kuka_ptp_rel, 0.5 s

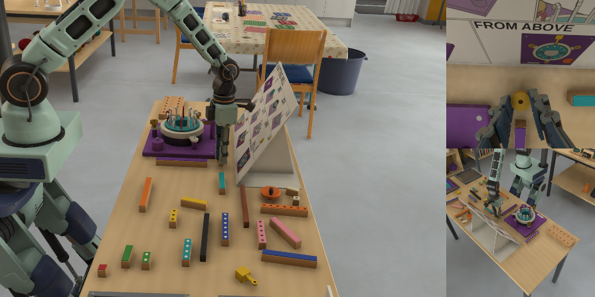R joints -21 43 1 97 -2 40 6, 515 197 42, 0 0 -100, 30 -95 0, 25. Torso joints 357. Base. Camera 497 -1003 686, 2 89 -46, 100 0 4

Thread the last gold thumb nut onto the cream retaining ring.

PTP_REL {A1 6.55, A2 -3.91, A3 10.41, A4 0.77, A5 -9.01, A6 4.34, A7 -32.06}
GRIP(17.0)
